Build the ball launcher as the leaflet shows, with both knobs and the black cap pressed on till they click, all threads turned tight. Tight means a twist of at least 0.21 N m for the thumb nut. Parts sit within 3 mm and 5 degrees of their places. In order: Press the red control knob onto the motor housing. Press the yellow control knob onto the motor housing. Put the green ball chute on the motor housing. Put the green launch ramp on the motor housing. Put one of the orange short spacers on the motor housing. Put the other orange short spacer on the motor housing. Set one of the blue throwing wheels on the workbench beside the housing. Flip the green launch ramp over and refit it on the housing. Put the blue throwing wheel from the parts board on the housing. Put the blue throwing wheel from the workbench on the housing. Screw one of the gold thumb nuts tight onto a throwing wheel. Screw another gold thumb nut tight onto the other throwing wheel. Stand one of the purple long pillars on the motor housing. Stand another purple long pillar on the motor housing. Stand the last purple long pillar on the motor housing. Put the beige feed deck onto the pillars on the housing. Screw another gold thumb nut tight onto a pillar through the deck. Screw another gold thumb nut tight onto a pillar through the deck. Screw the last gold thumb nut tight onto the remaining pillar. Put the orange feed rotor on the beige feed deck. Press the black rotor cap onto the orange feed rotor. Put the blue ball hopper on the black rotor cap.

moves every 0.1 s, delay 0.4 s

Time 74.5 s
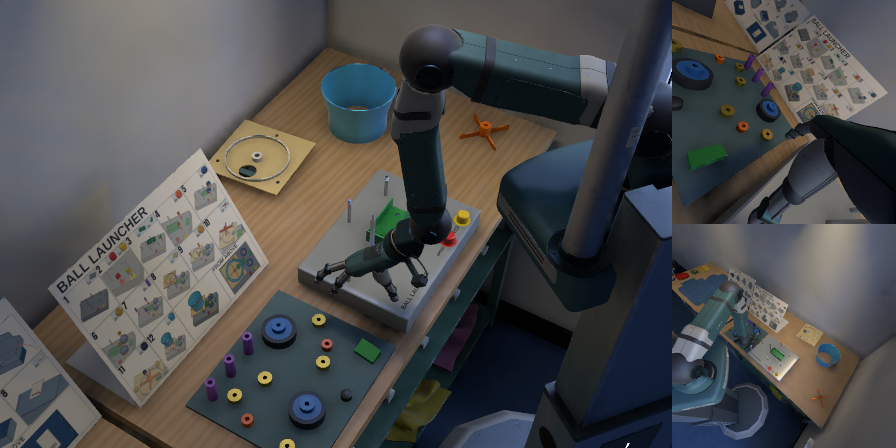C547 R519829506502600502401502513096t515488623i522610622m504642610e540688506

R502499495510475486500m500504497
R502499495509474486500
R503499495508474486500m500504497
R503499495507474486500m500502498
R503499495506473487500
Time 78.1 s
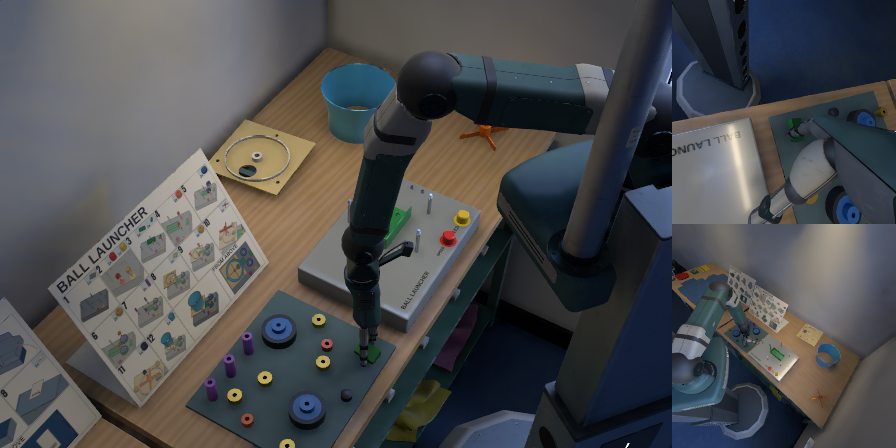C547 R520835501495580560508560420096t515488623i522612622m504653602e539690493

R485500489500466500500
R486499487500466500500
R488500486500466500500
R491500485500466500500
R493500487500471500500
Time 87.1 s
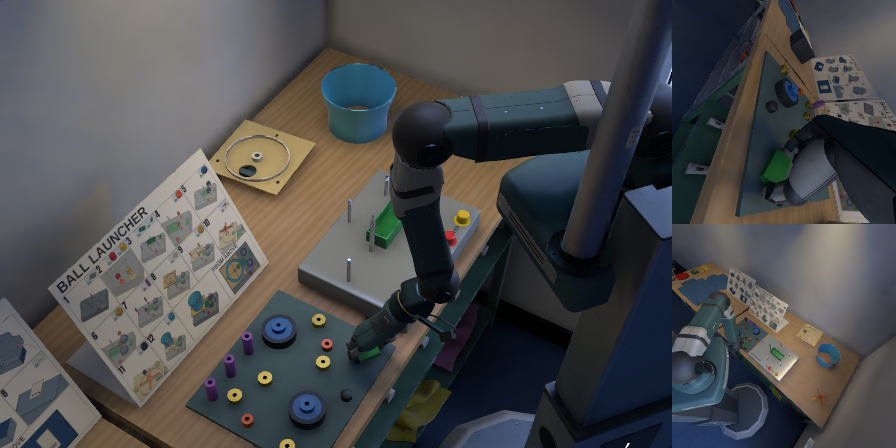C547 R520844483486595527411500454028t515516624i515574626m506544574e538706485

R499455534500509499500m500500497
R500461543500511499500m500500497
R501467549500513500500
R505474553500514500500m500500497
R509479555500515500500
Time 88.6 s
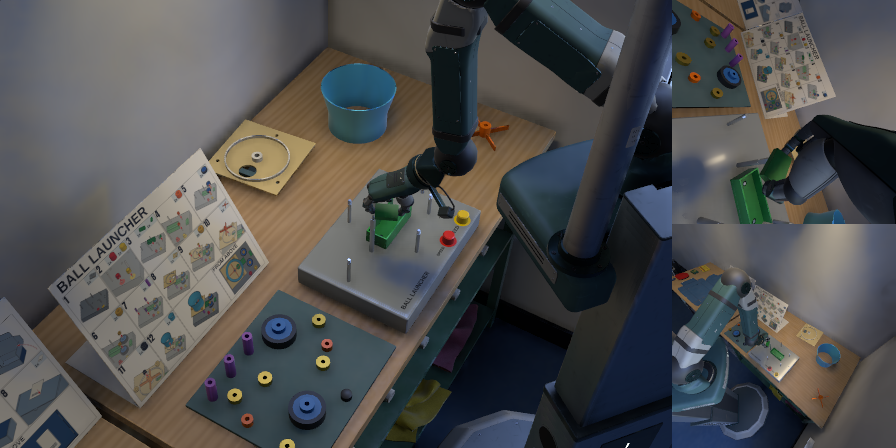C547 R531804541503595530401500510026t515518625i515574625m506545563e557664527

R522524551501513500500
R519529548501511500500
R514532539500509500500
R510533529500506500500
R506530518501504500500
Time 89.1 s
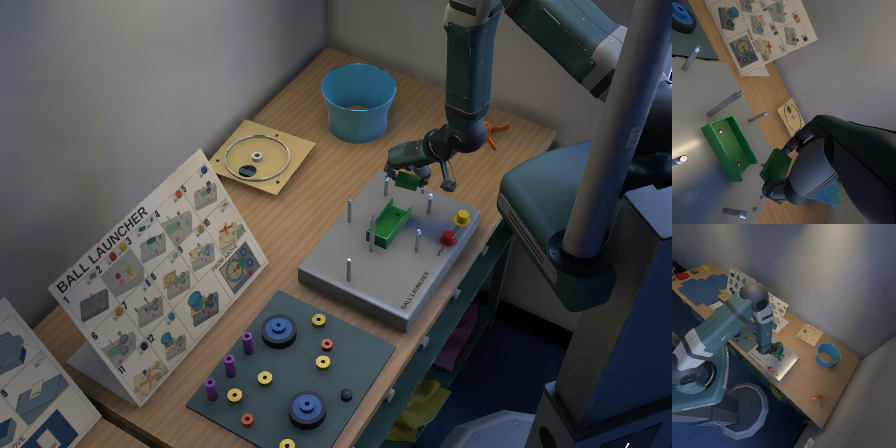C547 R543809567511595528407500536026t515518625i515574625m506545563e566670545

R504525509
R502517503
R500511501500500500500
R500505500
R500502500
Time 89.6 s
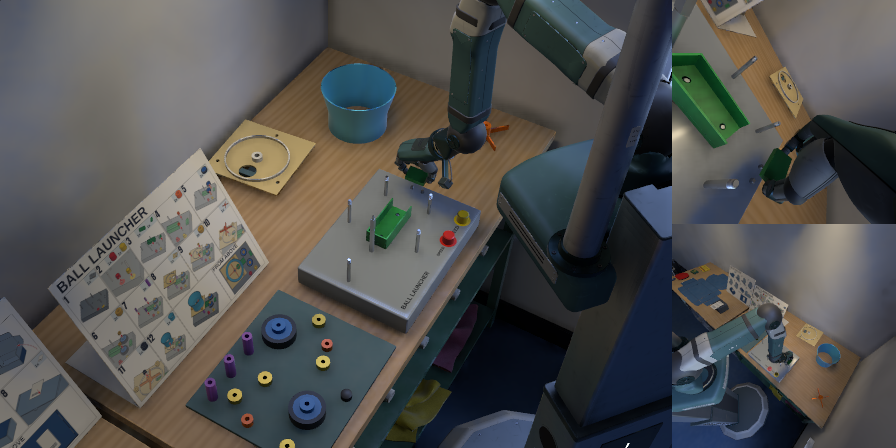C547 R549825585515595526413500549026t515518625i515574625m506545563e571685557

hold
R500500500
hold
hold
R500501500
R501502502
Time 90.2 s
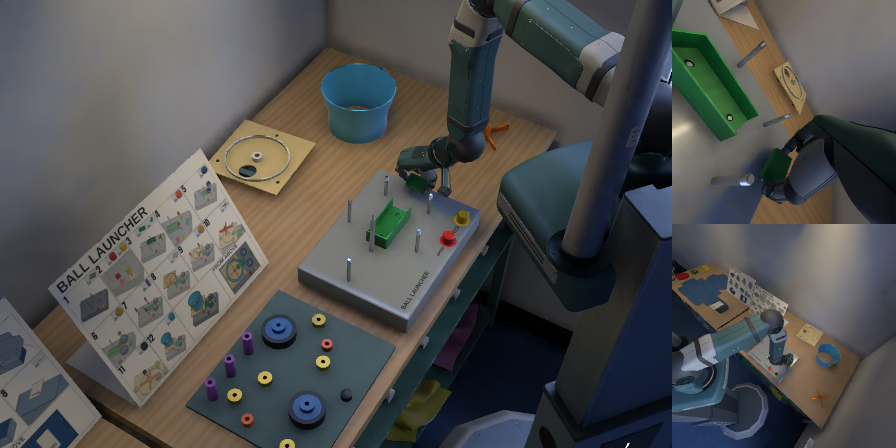C547 R550830586515595527413500550026t515518625i515574625m506545563e571691559

R502503502
R502504502
R501504501500500500500
R501504501
R501505500
R500505500
R500505500
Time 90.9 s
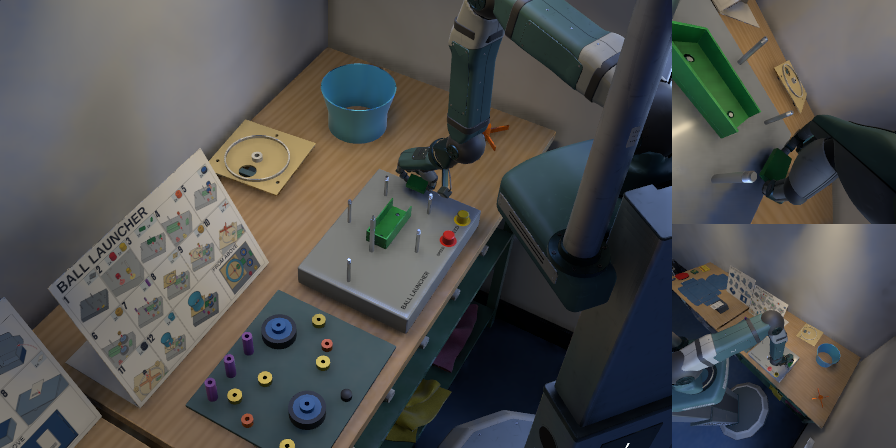C547 R550832586515595527413500550026t515518625i515574625m506545563e571692559

R500505500
hold
R500500500t500511498m500500499
hold
R500500500
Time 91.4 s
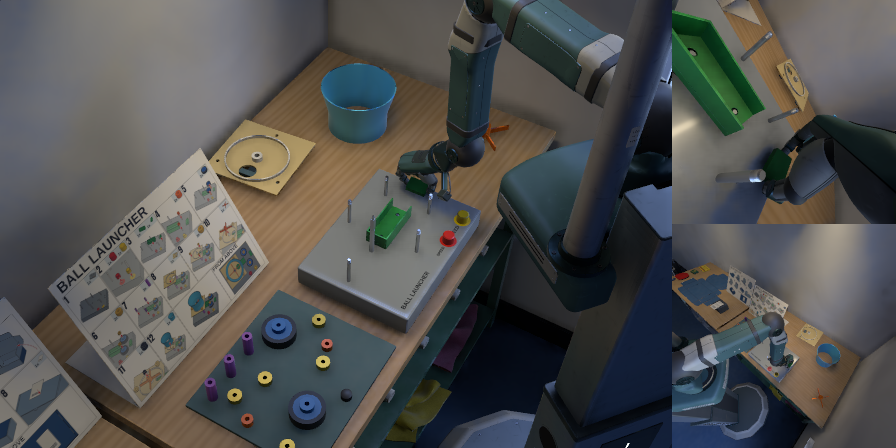C547 R550834586515595527413500550026t515518625i515574625m506545563e571694560

hold
hold
hold
Rt500510499i501490499
R500498500t500504500i500496500
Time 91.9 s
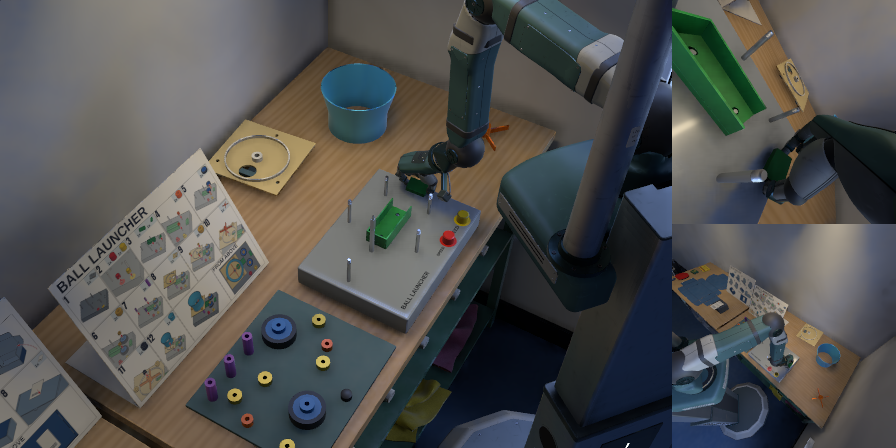C547 R550834586515595527413500550026t514518624i515574625m506545563e571695560

R500491499t500499500i500501500
R499481498t500497500i500502500
R496471493500498500500t500496500i500504500
R492465485500496500500t500495500i500506500m500499504
R484464474499494500500t501497500i500505500m500498507
R478468464498493501500m500499509
R474476456497493502500
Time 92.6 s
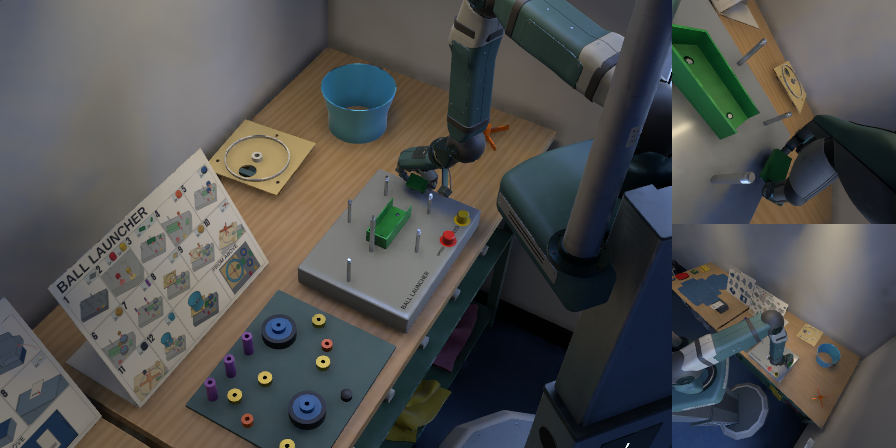C547 R550829586515595527413500549030t514516625i515576626m506545563e571691559

R472483453496493503500m500501504
R471489452495494503500m500500503
R470493451494494503500m500500502
R470496450493495504500
R469498449493495504500
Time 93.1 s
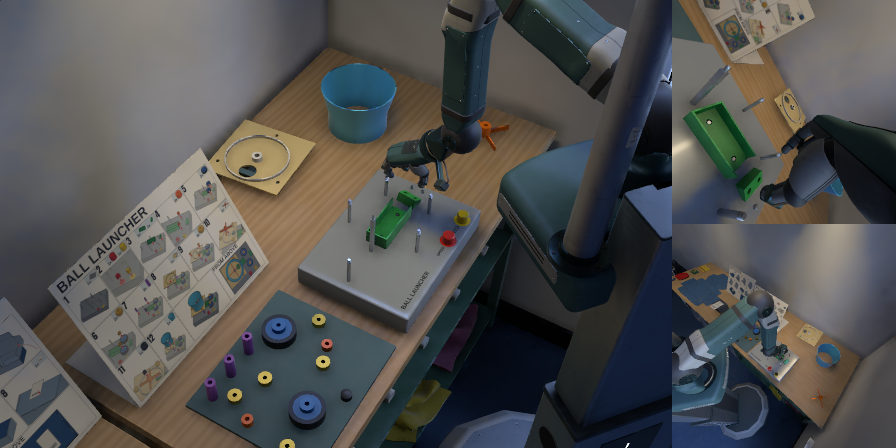C547 R540814570510596525408499539035t515512625i515581626m506543572e566675548

R469500449493495503500
R469501450493494502500
R469503449493495502500
R469505449493495502500
R470506449493495502500
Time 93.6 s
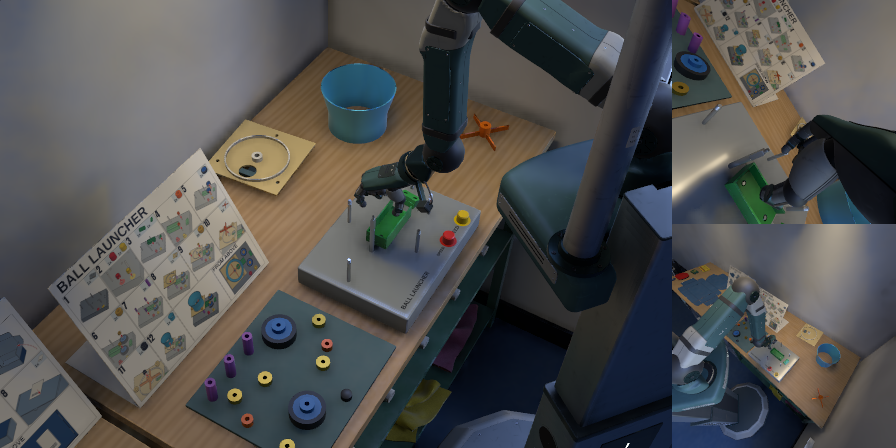C547 R525811545502599516405497530035t515512625i515582626m506543574e556671532

R470507449493496502500
R470507449493496501500
R470508450493496501500
R471509450494496501500
R471510450494496500500
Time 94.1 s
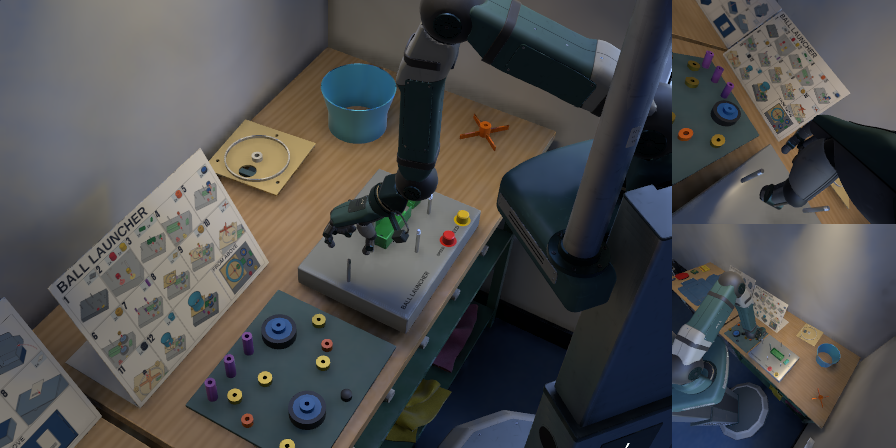C547 R510813520498600504402497522035t515512625i515582626m506543574e547673515

R471511450494496500500
R470511450495496500500
R471512450495496500500
R471513451496495500500
R471514451497495500500
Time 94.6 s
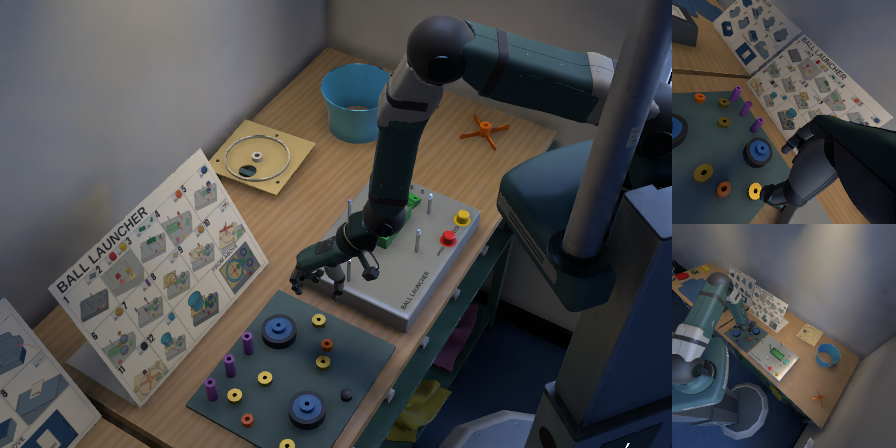C547 R494818495498600493401499515035t515512625i515582626m506543574e542679499

R471515452498494500500
R472516452498493500500
R473517453499493501500
R476518458499494501500
R480518465500495501500
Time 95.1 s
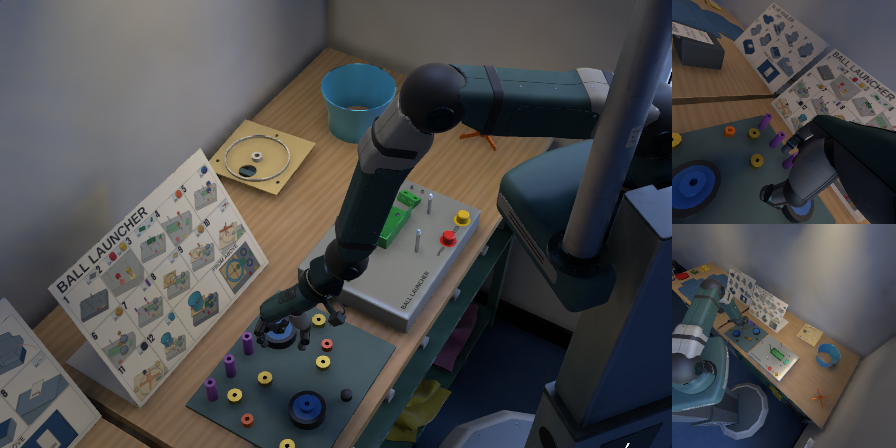C547 R479825470500599486400501507035t515512625i515582626m506543574e539689484

R485517475500496501500
R490516483500497501500
R495513492
R498509498
R500505500
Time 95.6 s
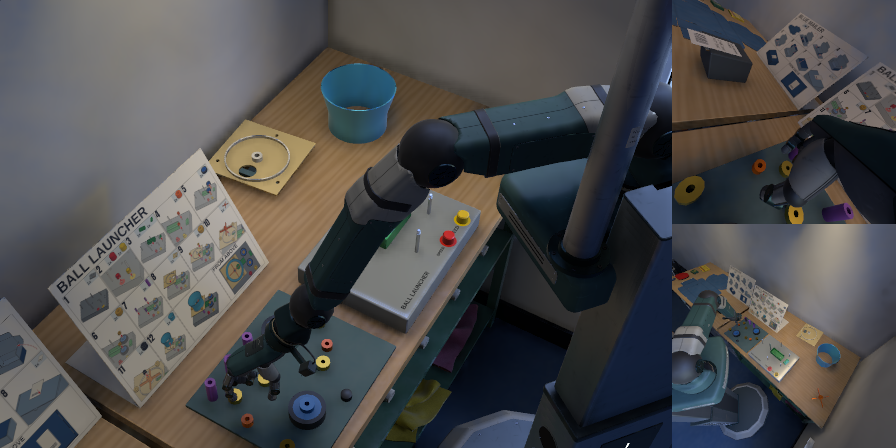C547 R467834449502599485400501496035t515512625i515582626m506543574e540706473

hold
hold
hold
R500501501t500505500i500495500
hold
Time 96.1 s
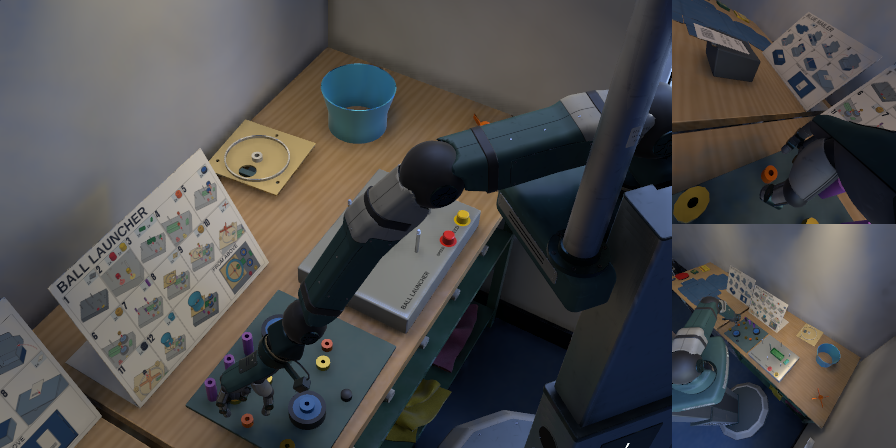C547 R465839446501599485400501494035t515512625i515582626m506543574e540714472

R501502501i500495500
R500503500t500504500i500494500
R500507500t500504500i500494500
R500509501t500504500i500494500
R501512501t500504500i500494500
R501512501t500504500i500494500
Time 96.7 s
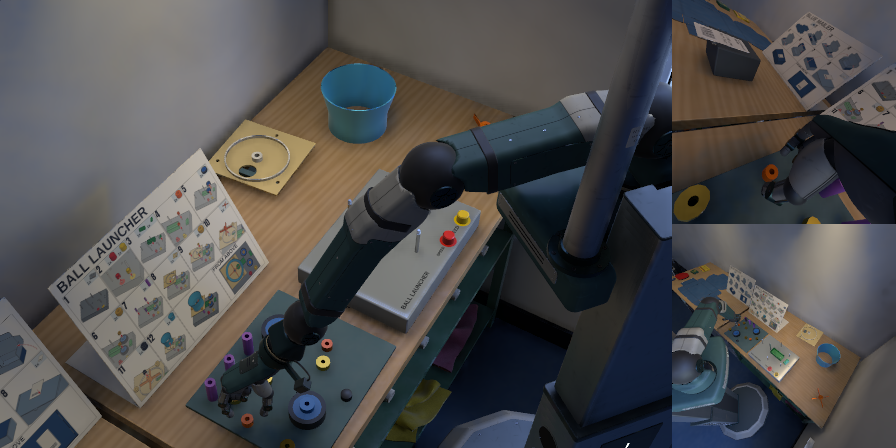C547 R465840446501599485400500494028t515517625i515576626m506543574e540715472

R501510500t500505500i500494500
R500506500t500505500i500494500
Rt500505500i501493500
Rt500505500i501493500
Rt500506500i501493500
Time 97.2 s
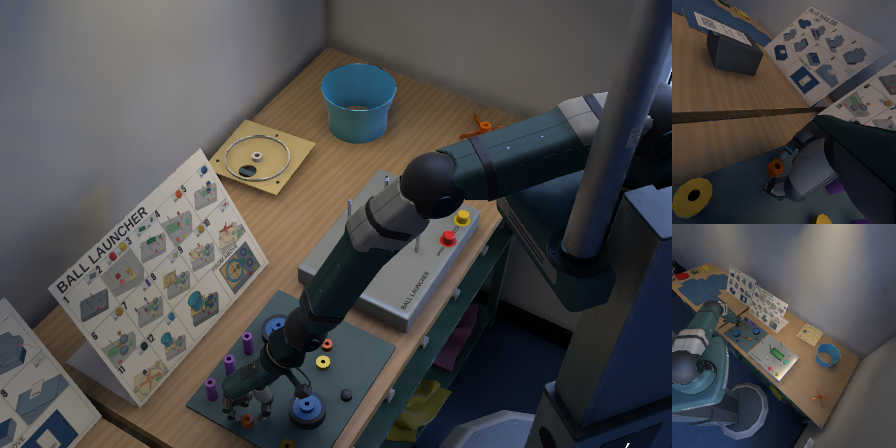C547 R465845446501599485400500494018t515523625i515567626m506543574e541720472

Rt500501499i500496499
Rt500505499i500494498m500500499
Rt500509497i501490496m500500497
R501496501t501512497i502489496
R502490504500501500500t501512497m500500497
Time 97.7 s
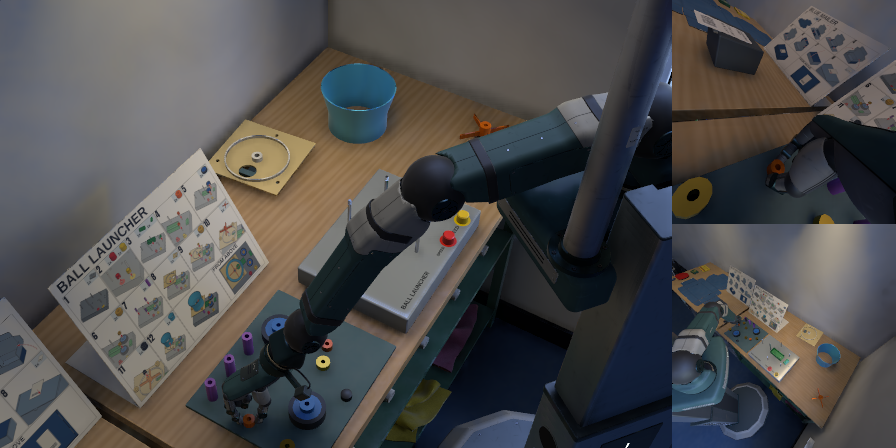C547 R465846446501599485400500494009t515528625i516560627m506543574e541722472

R506483512499502501500m500500497
R511480522500504500500m500500497
R516477533500505500500
R520476541500507500500m500500497
R523476547500508500500
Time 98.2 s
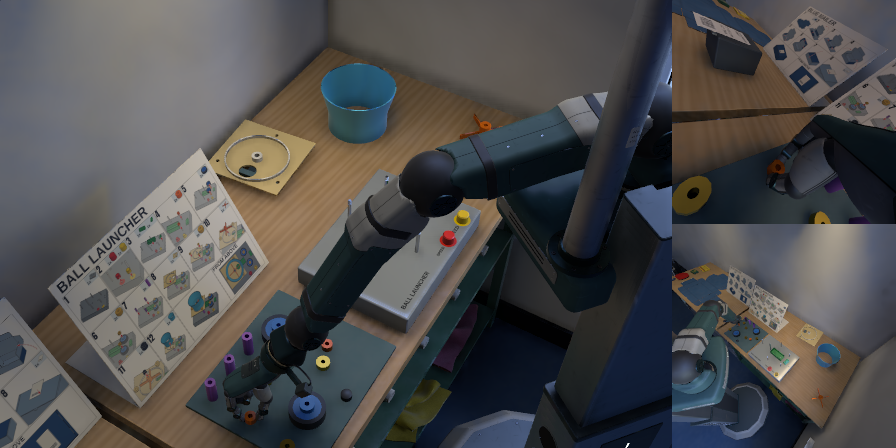C547 R466844447501599485400500495008t515528624i516558625m506544571e541720472

R524477549500508499500
R525478550501508499500m500500497
R525479550501509499500
R524481551500510500500
R524481552500510500500m500501498
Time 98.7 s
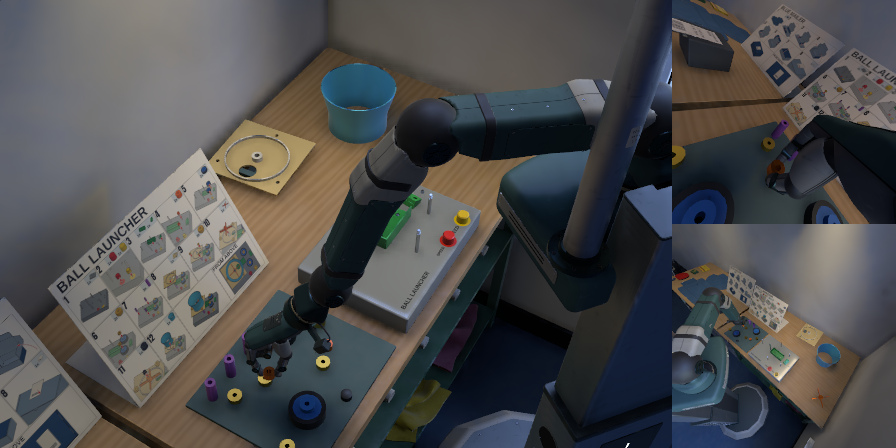C547 R475832466498599484400499506008t515528624i516558625m506544567e538701480

R525482552500510499500
R525483552500511499500
R525484552500511499500
R525484552501512500500
R526484553501512500500
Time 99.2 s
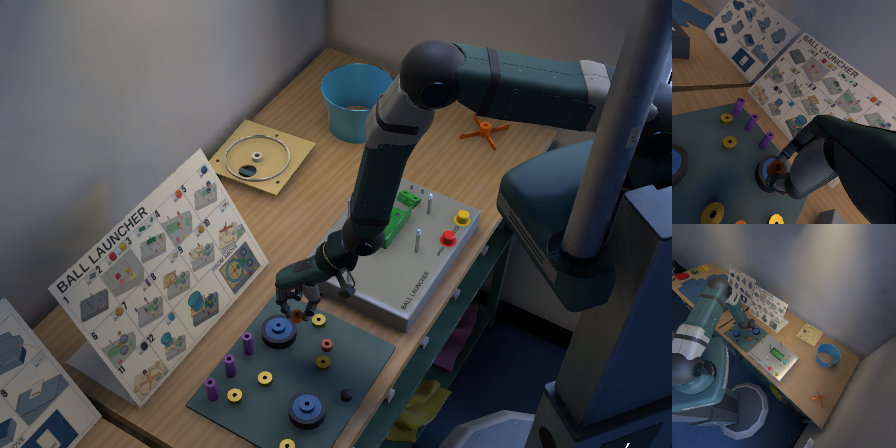C547 R487822491496599485403499523008t515528624i516558625m506545563e540686494

R526485553500512500500
R526486553500513499500
R526487554500513499500
R526488554501513500500
R526490554501513500500
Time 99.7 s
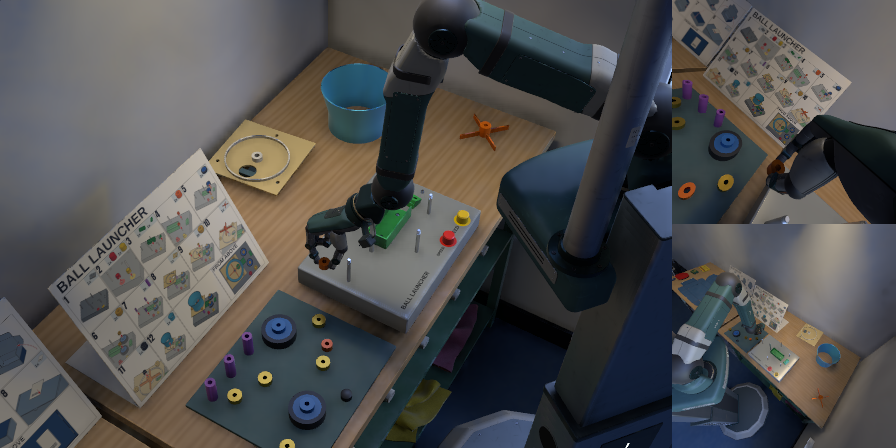C547 R500813517493599486409499542009t515528624i516558625m506545563e545676510

R526491554500514500500
R527492554500514500500
R528494555500514500500
R528497555501513499500
R527502555500513499500
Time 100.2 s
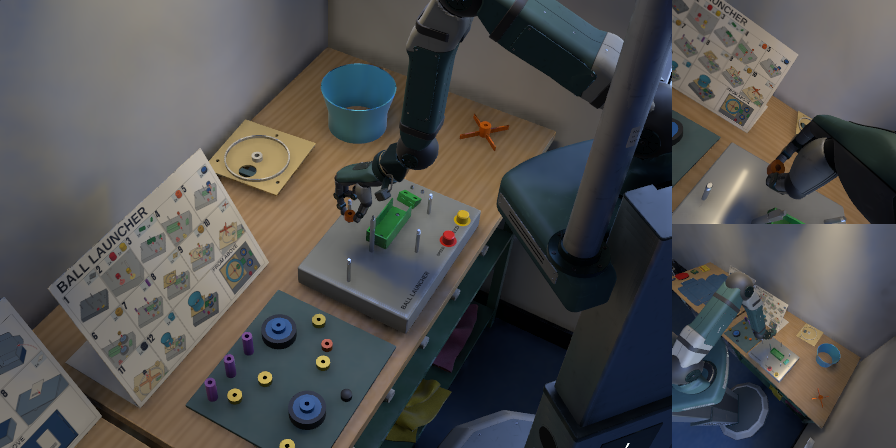C547 R513807543490599489422499562009t515528624i516558625m506545563e553669526

R526507553500513500500
R524514545500511500500
R519520536501508500500
R513524523501505500500
R507523512
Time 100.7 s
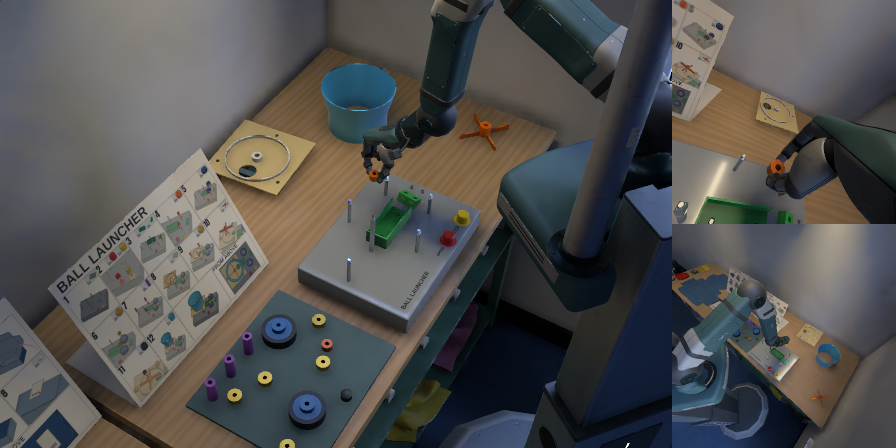C547 R526806570488599491439500579009t515528624i516558625m506545563e564667542

R503517505
R502510502
R501505501t502512497i501491497
hold
hold
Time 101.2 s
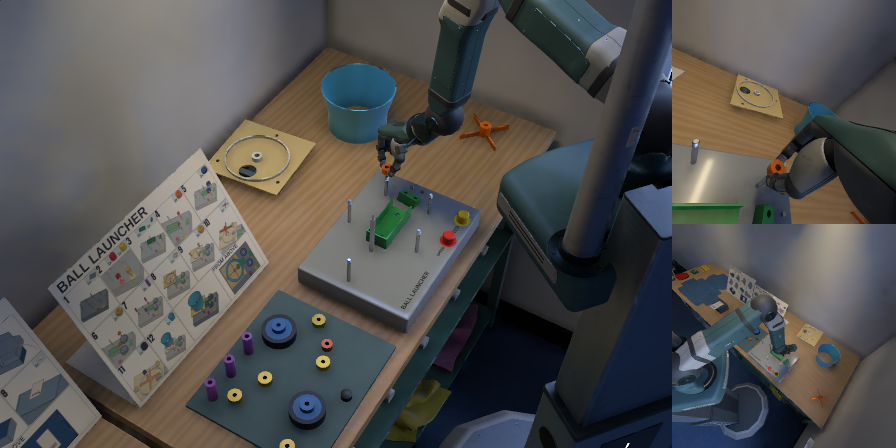C547 R532816582487599493448500585009t515528624i516558625m506545563e568677552

hold
R501501500499501500500
R501503502498502500500
R501505503
R500505502
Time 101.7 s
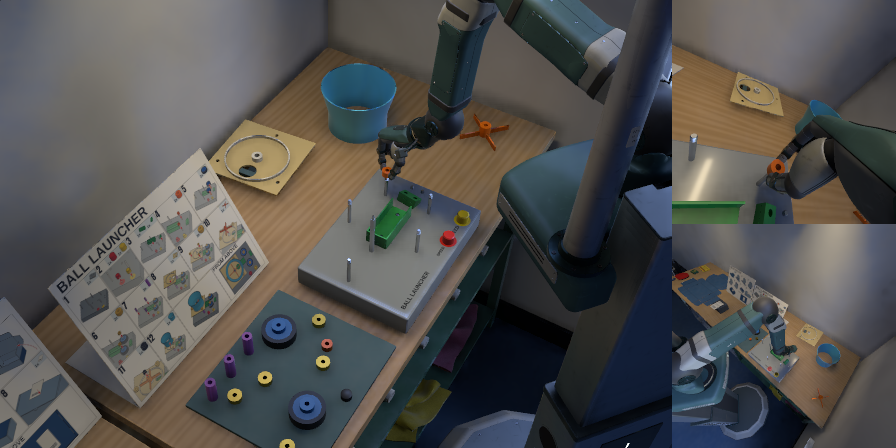C547 R532818583487599493448499585009t516528624i516559626m506545563e568680553

R500505500
R500506500
R500506500
R500506500
R500506500
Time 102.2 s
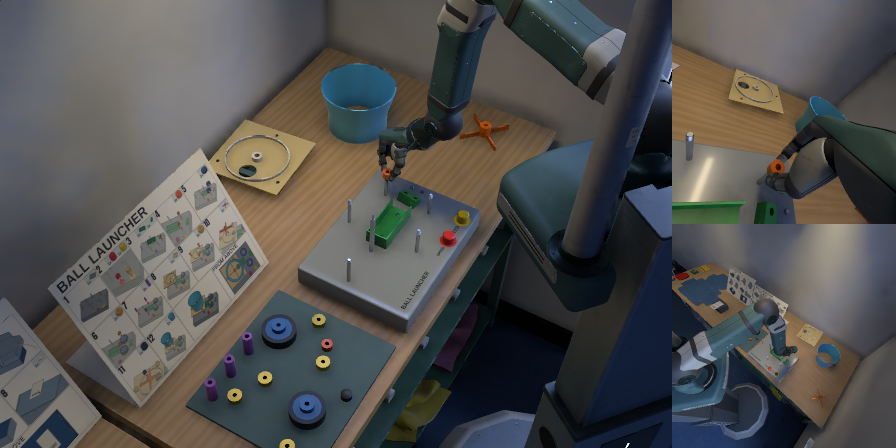C547 R533820583487599492449501586009t516528624i516559626m506545563e568681553

R500506500
R500506500
R501506500
R501506500
R500506500
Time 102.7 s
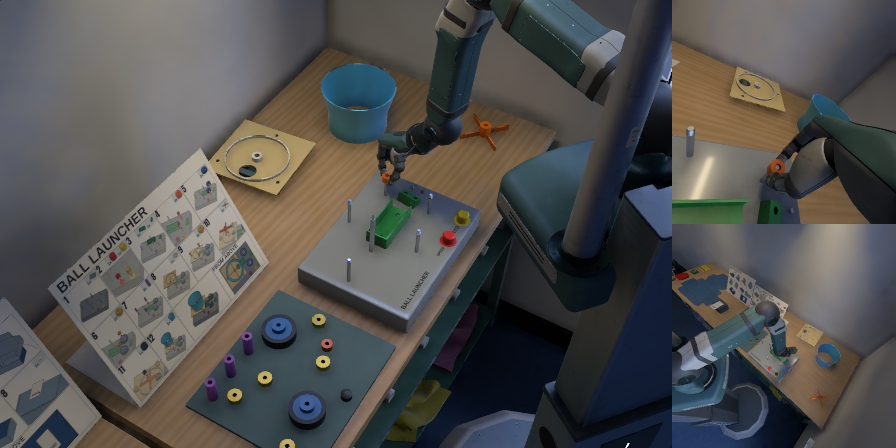C547 R533823583487599492449501586009t516528624i516559626m506545563e567684554

R500506500
R500506500
R500506500
R500505500
R501505500
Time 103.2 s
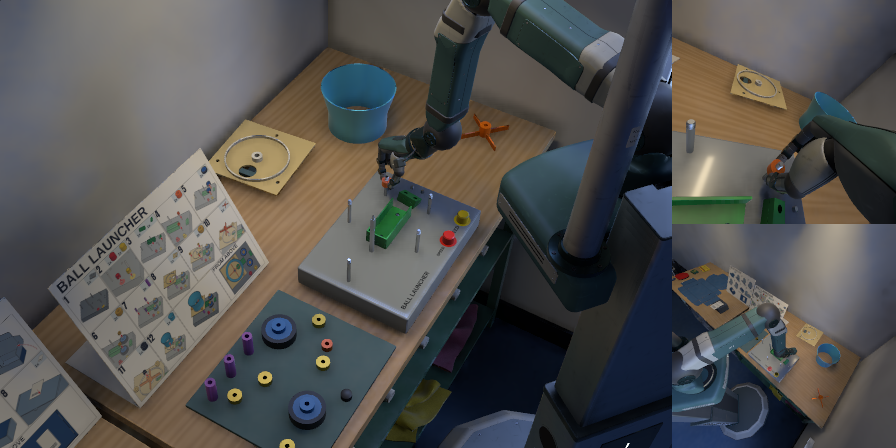C547 R533826583487599492449501586009t516528624i516559626m506545563e567687555

R501506500
R500507500
R500506500
R500505500
R501506500
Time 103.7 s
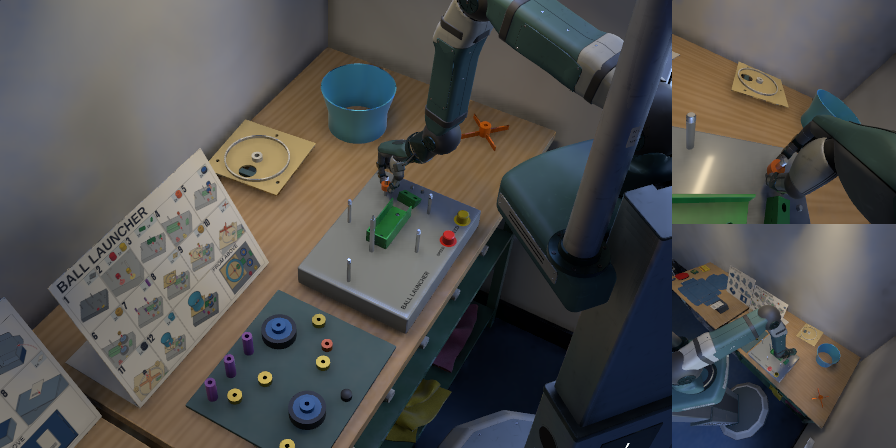C547 R533829583487599492449501586009t516528624i516559626m506545563e566690555

R500506500
R500506500
R500506500
R500506500
R500504500
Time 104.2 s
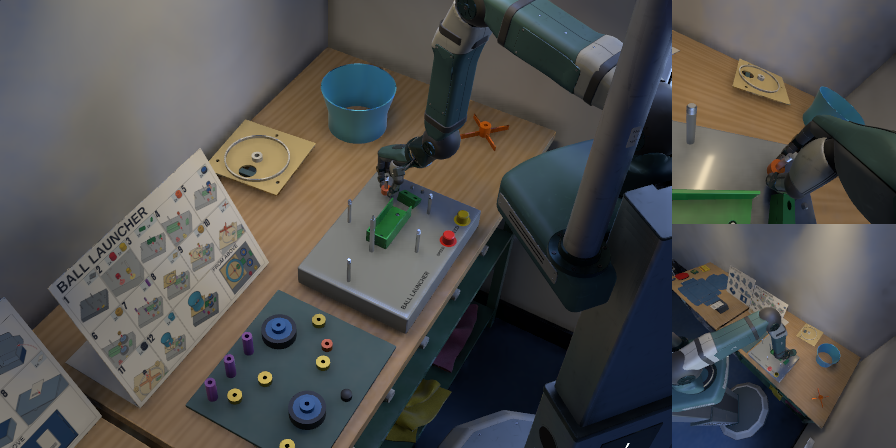C547 R533833583487599492449501586008t516529624i516559626m506545563e566693555

R500500500
hold
hold
hold
hold
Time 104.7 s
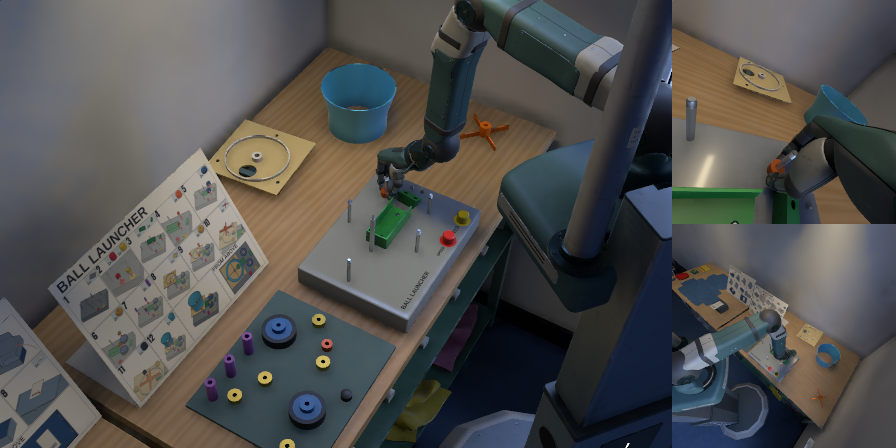C547 R533834583487599492449500586008t516528624i516559625m506545563e566696556

hold
R501500500t500508498i501492498
R501499500t500503499i500497499
R500492500t500499500i500501500
R500482499t500497500i499503500
R499471495t500495500i499505500
R497466490499498500500t500491500i500512499m500499505
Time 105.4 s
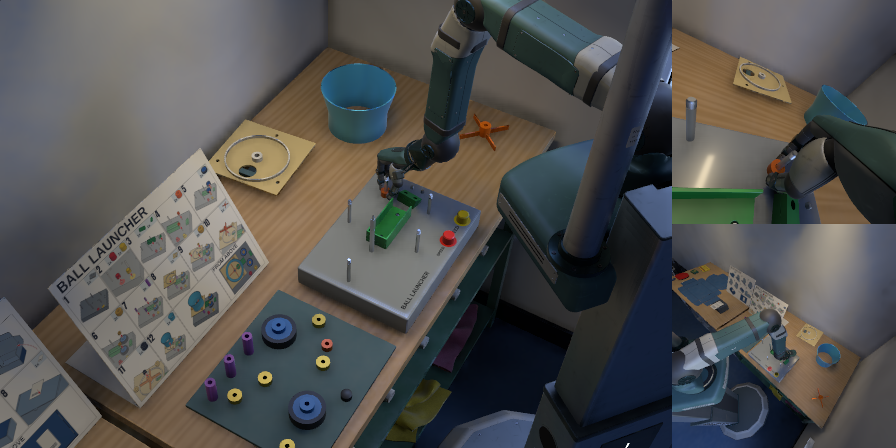C547 R533834583487599492449501586009t516528624i516559626m506545563e566695556

R493471480500496499500t500495500m500499504
R491482473500494500500t500499500i500506500m500499507
R491498475500495500500t500502500m500500506
R493508483500496500500m500500506
R496509491i500499500m500500502
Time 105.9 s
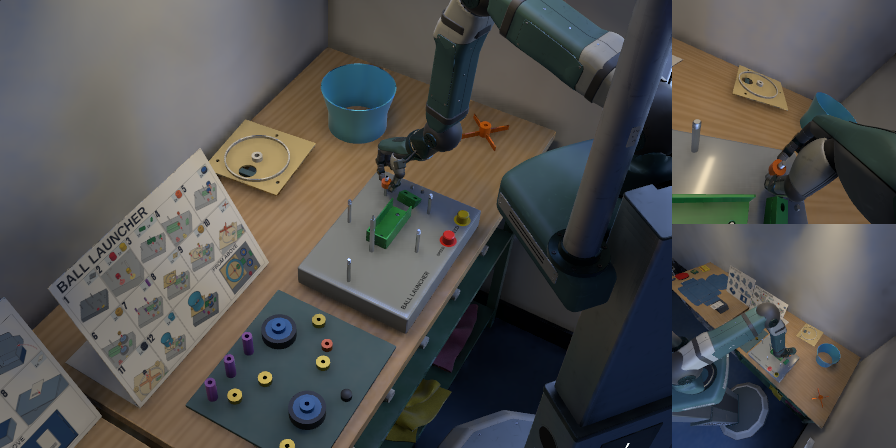C547 R532824581487599491448501586017t515523624i515566626m507545564e566685554

R499504496m500500502
hold
hold
R499491499t500496500i500504500
R499480498
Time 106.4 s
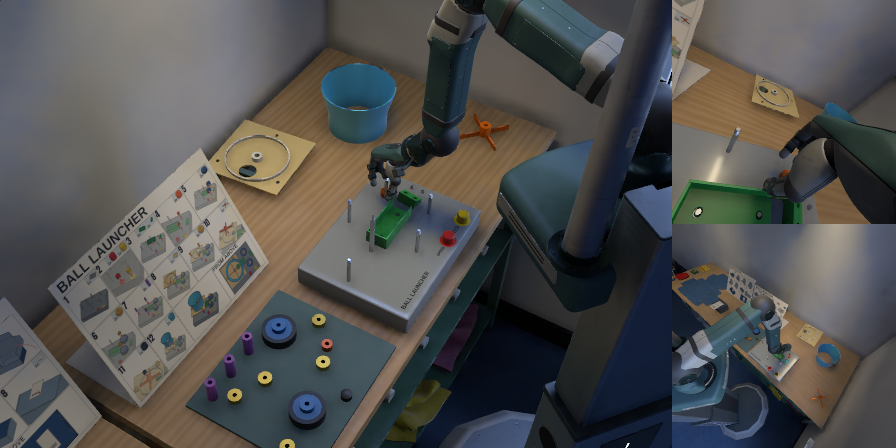C547 R529822572488599490442501581021t516522624i515572626m507544573e562683549

R497469492500498500500
R495464484500496500500
R490466471500493499500
R486472459500490499500
R483484449500488500500
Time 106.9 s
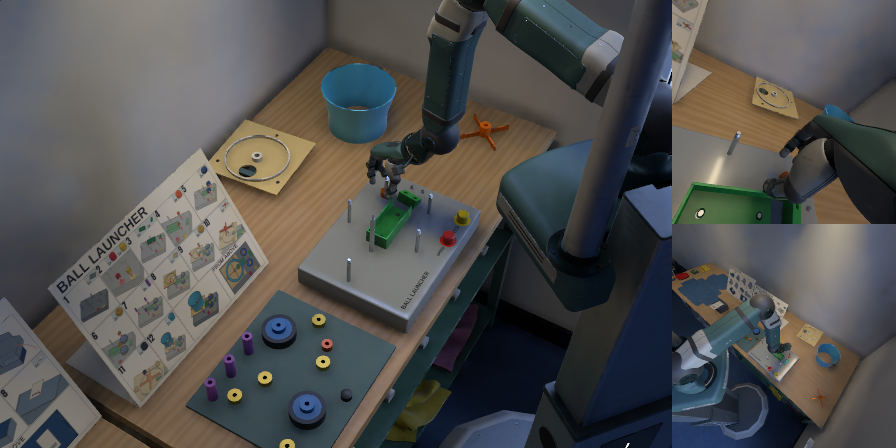C547 R529819571488599490442501581024t515520624i515574626m507544574e563679548

R482495445500487500500
R481504444499486500500
R480510444499486500500
R481515444500486500500
R481517445500486500500
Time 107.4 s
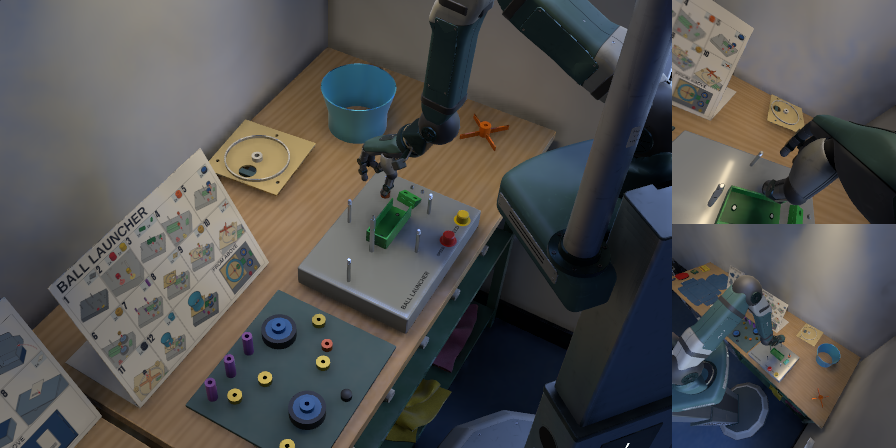C547 R524804555489599489431500572026t515518624i515576626m507544574e561665536

R482520446500486500500
R482522447500487501500
R483525448500487501500
R483527448499487500500
R483529450499488500500
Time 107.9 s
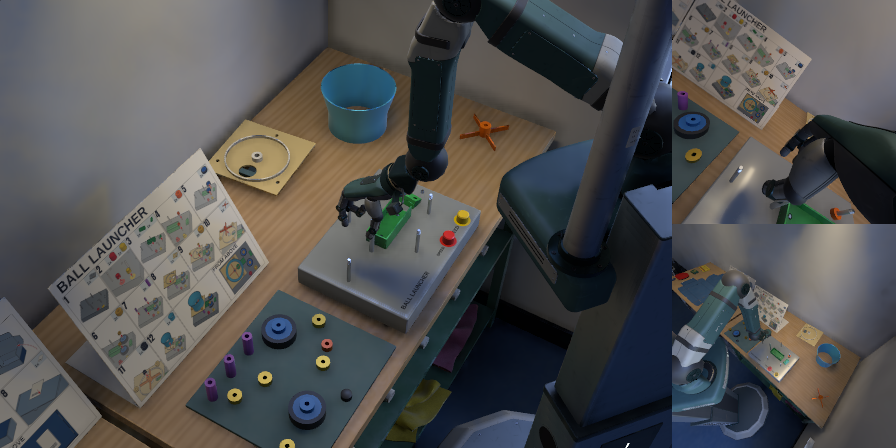C547 R515809528493599487415501553026t515518624i515576626m507544574e551669521

R484531452499489500500
R487531459500490501500
R490529466500492501500
R493526477500495501500
R496522486500497500500
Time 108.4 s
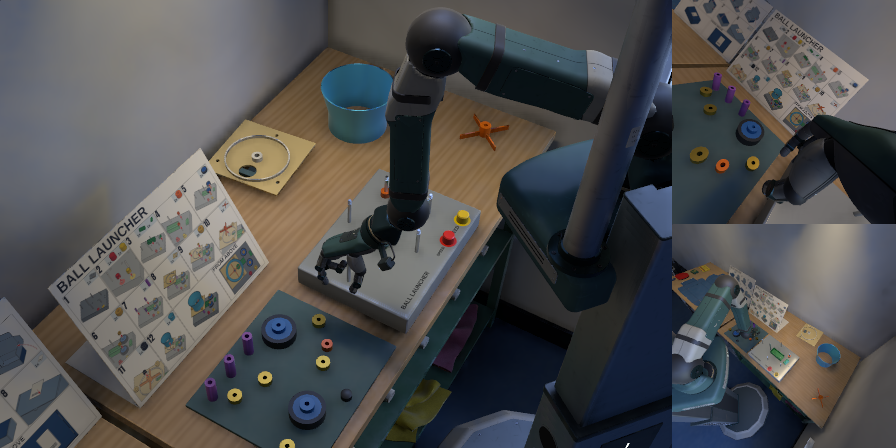C547 R506822503496599486405501533026t515518624i515576626m507544574e541682504

R498516493
R500510497
R501505500
R500502500
hold
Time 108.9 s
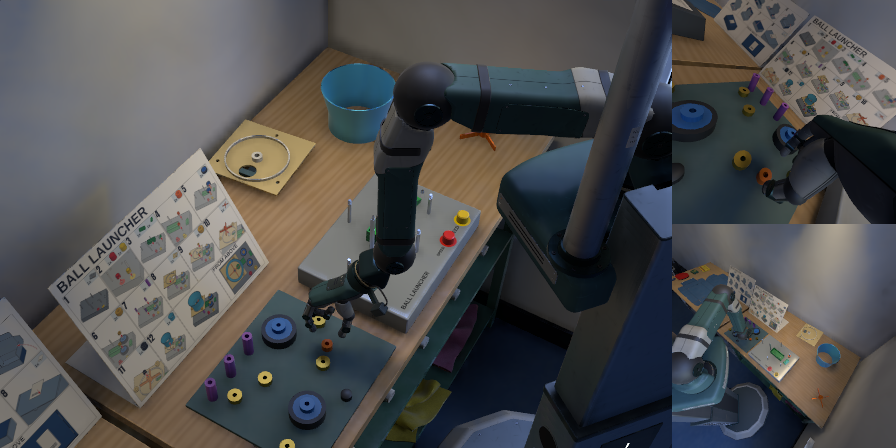C547 R501836488498599485402501521026t515518624i515576626m507544574e538697494

R500500500
hold
hold
R500506502t500506500i500494500
R500512503500501501500
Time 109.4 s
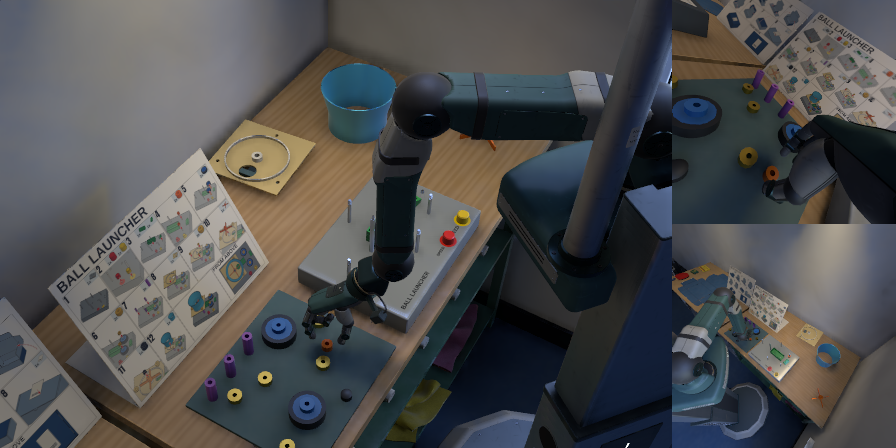C547 R501839487498599485402501520026t515518624i515576626m507544574e538700493

R500515502i500494500
R500513501t500504500i500494500
R500509500t500504500i500494500
R500506500i500494500
Rt499504500i500494500
Rt499504500i500494500
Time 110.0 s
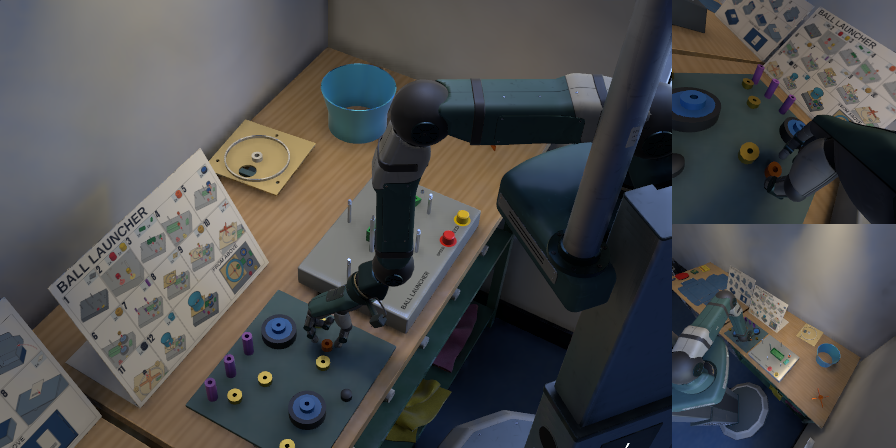C547 R501844488497599485402500521018t516524624i515570626m507544574e537704494

Rt500505500i501493500
Rt500501500i500497499
Rt500505499i501494498
R501500500t501509497i502490496m500500497
R501495500t501511497i502489496
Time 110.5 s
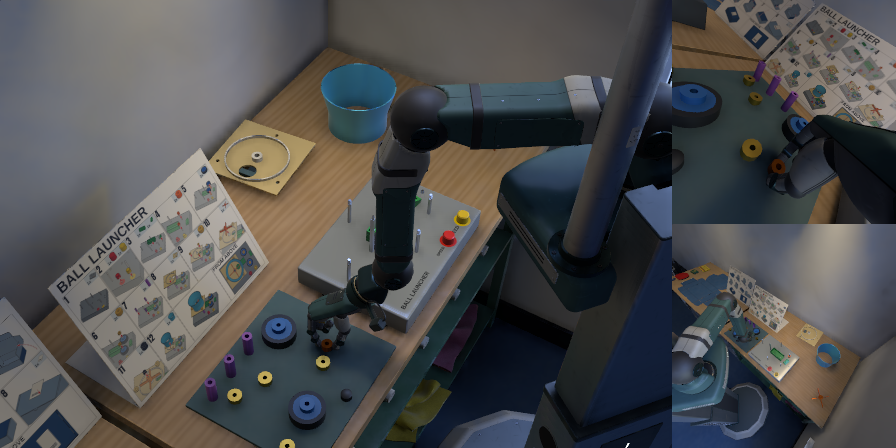C547 R501846488497599485402500521009t515528625i515562626m507544574e537707494

R501489501m500500497
R501479502t501512497i501489497m500500497
R503470505500501500500m500500497
R508461512500503500500m500500497
R514457519500505500500
